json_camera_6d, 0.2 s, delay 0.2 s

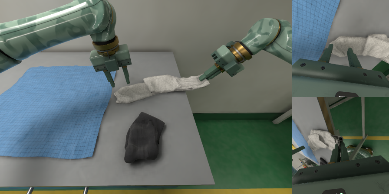R 231 -73 477, -58 53 61, 81 39 44, 5. L -94 -56 433, 11 66 75, 97 -23 6, 45. Base. Head 0 48. Camera 486, 0 -67 -74
{"right": {"position": [0.231, -0.073, 0.477], "rotation": [0.008, -0.754, 0.657, 0.811, 0.389, 0.436], "gripper": 0.005}, "left": {"position": [-0.094, -0.056, 0.433], "rotation": [-0.209, -0.719, 0.663, 0.972, -0.227, 0.060], "gripper": 0.045}, "base": [0.000, 0.000, 0.000], "head": [-0.001, 0.839]}

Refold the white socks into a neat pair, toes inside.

{"right": {"position": [0.231, -0.073, 0.477], "rotation": [0.008, -0.754, 0.657, 0.810, 0.390, 0.438], "gripper": 0.000}, "left": {"position": [-0.094, -0.029, 0.447], "rotation": [-0.310, -0.704, 0.639, 0.949, -0.270, 0.163], "gripper": 0.041}, "base": [0.000, 0.000, 0.000], "head": [-0.001, 0.841]}
